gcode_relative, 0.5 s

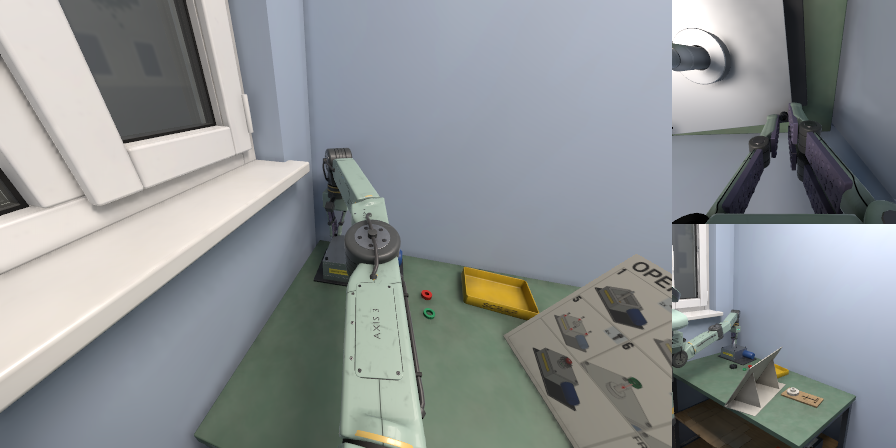R 893 230 102, 1 2 -100, 2 100 2, 9. Base. Camera 242 27 535, 82 26 -51, 30 -95 0

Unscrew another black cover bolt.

G91 G1 X-0.3 Y1.9 Z-0.2 A-0.3 B-0.5 C18.6 S17.4
